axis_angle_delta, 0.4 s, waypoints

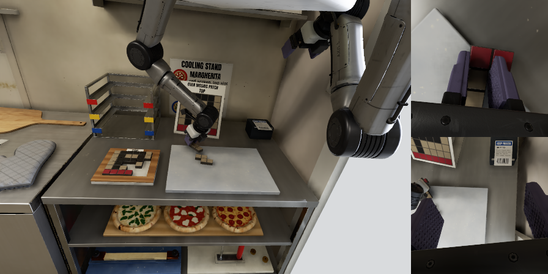R 365 35 470, 39 63 -67, 87 -49 5, 94. L 188 338 53, 1 52 -85, 100 -3 0, 24. Base. Camera -369 -271 516, 64 60 -47, 72 -69 9

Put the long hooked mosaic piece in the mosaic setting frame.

right position: 0.0 0.1 0.0; rotation: -0.34 -0.90 -0.28 0.2
left position: -7.6 -0.7 3.9; rotation: 0.00 0.01 1.00 20.2; gripper: 1.3
base: 0.0 0.0 0.0
